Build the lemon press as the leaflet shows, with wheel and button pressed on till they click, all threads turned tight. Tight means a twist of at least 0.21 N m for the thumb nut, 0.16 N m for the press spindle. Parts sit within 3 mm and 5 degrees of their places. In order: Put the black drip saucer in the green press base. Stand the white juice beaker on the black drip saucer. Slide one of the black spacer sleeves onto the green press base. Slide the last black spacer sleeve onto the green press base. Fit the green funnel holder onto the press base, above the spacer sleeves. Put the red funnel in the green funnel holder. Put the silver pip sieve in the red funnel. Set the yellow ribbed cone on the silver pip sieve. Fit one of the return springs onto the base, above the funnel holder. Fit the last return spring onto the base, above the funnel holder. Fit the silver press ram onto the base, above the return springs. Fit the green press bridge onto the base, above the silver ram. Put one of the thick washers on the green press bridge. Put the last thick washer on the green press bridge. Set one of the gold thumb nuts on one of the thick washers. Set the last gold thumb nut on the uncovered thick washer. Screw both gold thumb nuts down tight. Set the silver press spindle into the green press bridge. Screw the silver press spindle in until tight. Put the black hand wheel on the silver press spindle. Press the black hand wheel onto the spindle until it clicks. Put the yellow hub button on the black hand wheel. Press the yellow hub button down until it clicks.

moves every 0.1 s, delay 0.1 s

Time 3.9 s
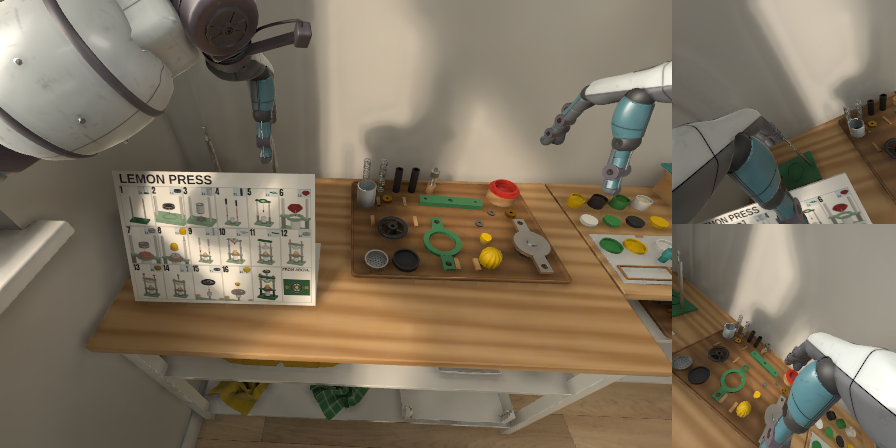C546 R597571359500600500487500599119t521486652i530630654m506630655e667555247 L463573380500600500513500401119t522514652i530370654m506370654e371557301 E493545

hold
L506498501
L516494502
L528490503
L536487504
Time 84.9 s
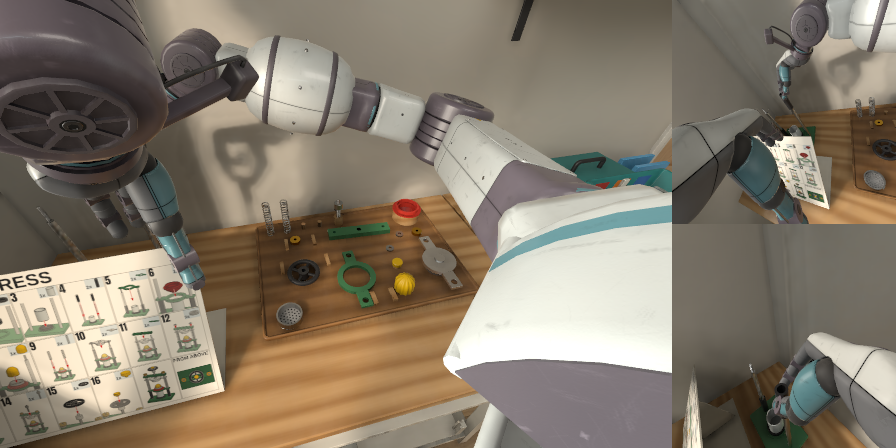C542 R395576374465582455421501562007t523539653i524576655m509556579e546562381 L443565312500600500579500438119t522514652i530370654m506370654e373503226 E448542

R500504500t501517495
hold
hold
R499501500
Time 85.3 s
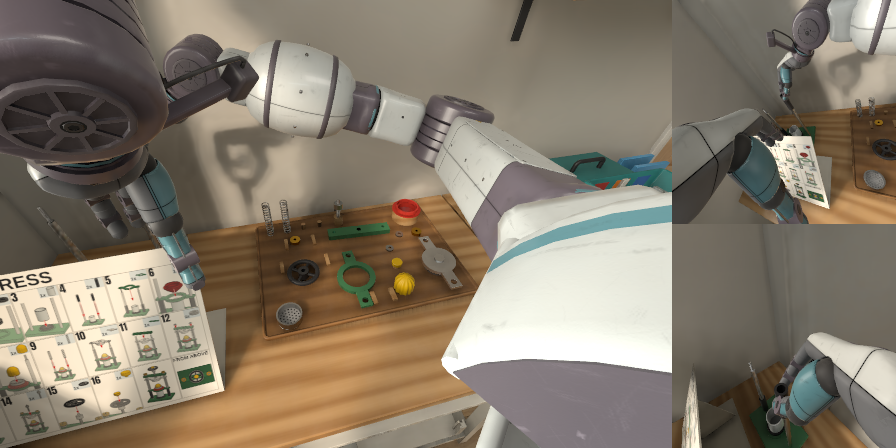C542 R395577374465582455421501562007t523539653i524575655m509556579e547562381 L443565313500600500579500438119t522514652i530370654m506370654e372503226 E448542

R500499500
R500497500
R500495500
hold
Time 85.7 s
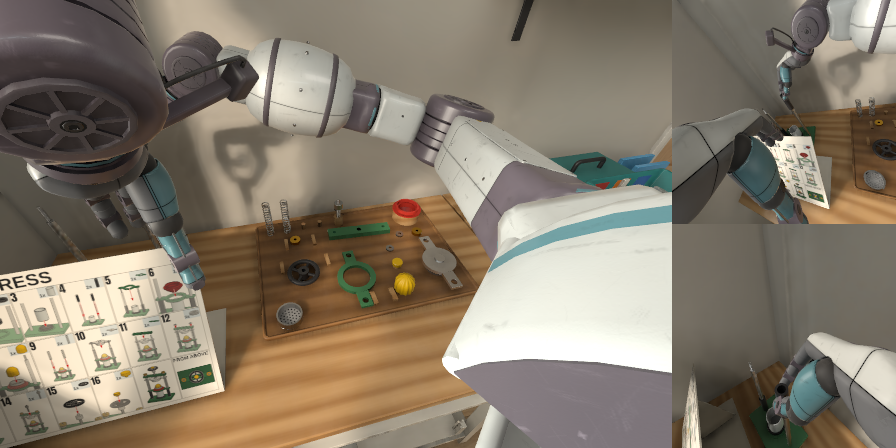C542 R395576374465582455422501562007t522539653i524576655m509556579e547562380 L443565312500600500579500438119t522514652i530370654m506370654e373503226 E448542

R500498500
hold
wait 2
R499500501
R498501501500500499500
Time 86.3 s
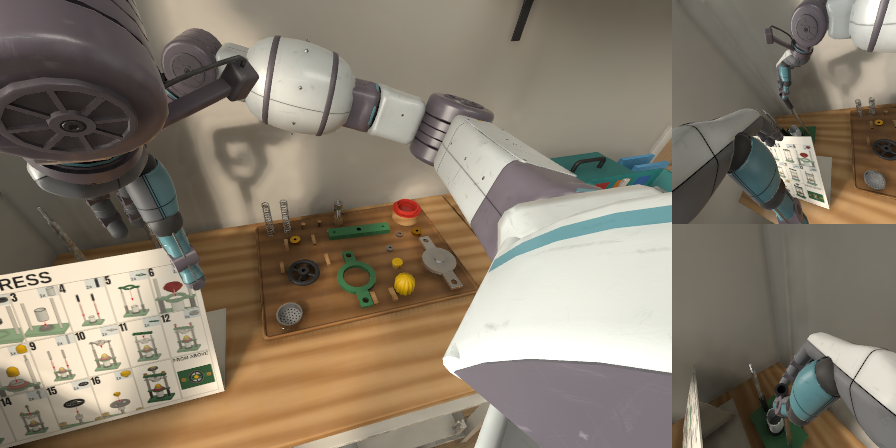C542 R395576374465582455422501562007t522539653i524576655m509556579e546562381 L443565312500600500579500438119t522514652i530370654m506370654e373503226 E448542

hold
hold
R500502501
R501504500
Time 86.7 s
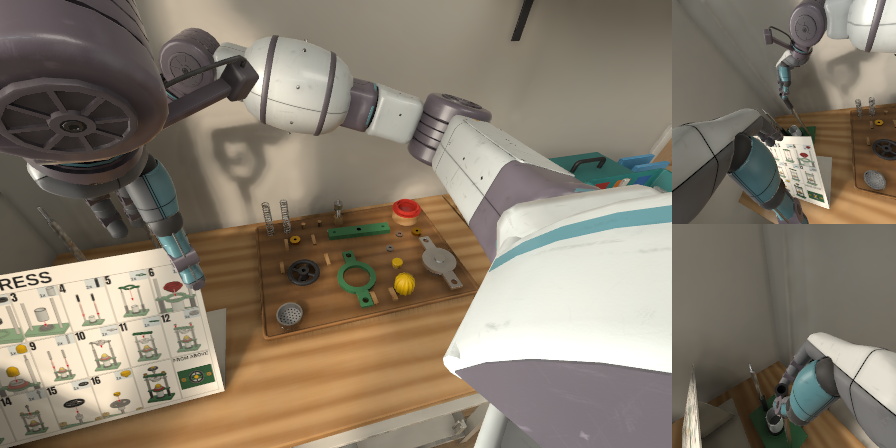C542 R394576374466582455422502562007t522539653i524576655m509556579e546562381 L443565312500600500579500438119t522514652i530370654m506370654e373503226 E448542

R501505500
R500505500
hold
hold
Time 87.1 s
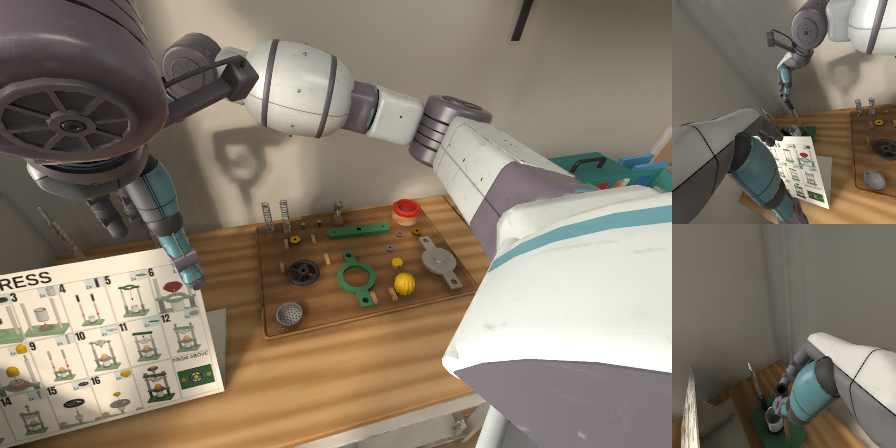C542 R394578374466582455422502562007t522539653i524576655m509556579e546562380 L443565312500600500579500438119t522514652i530370654m506370654e373503226 E448542

hold
R500509500
R500518500
R500528500
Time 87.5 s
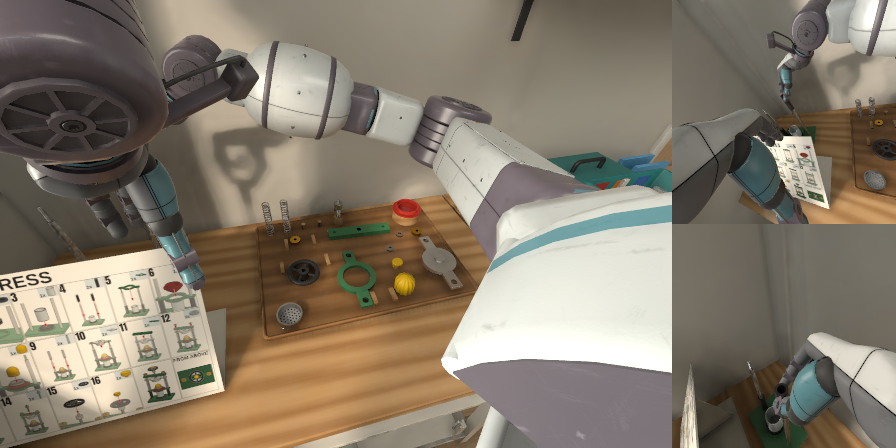C542 R394579374466582455422502562007t522539653i524576655m509556579e546563380 L443565313500600500579500438119t522514652i530370654m506370654e373503226 E448542

R500533500e505508498
R501539500
R501541500
R501544500
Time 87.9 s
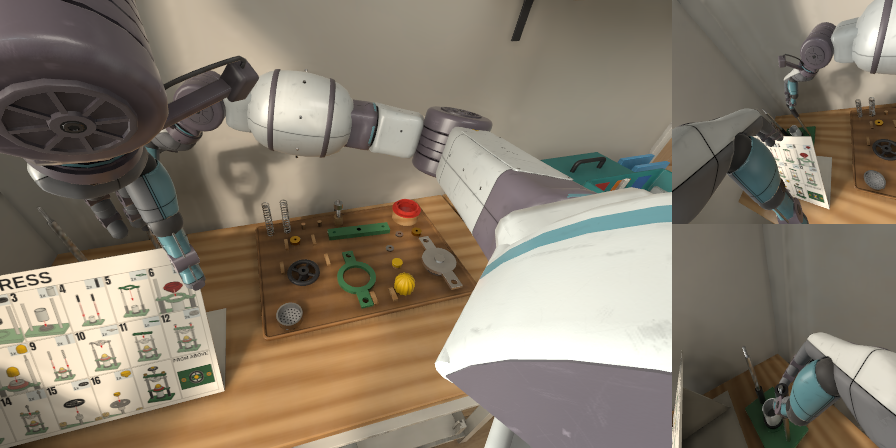C542 R394593374466582455421502562007t522539653i524576655m509556579e548567379 L443565313500600500579500438119t522514652i530370654m506370654e373503226 E448542

R500543500
R500543500e501513496
R500543500e501512496
R500542500e500513496
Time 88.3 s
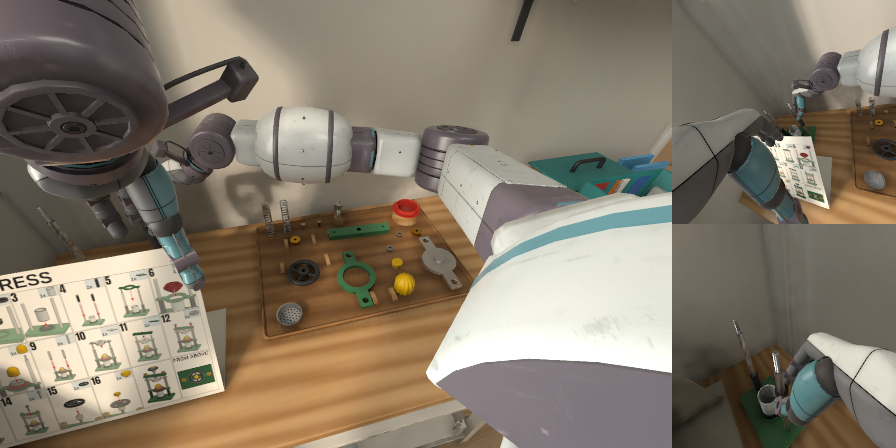C542 R394612374466582455421502562007t522539653i524576655m509556579e549574378 L443566313500600500579500438119t522514652i530370654m506370654e373503226 E448542

R501542500
R501536500
R500528500
R500520500
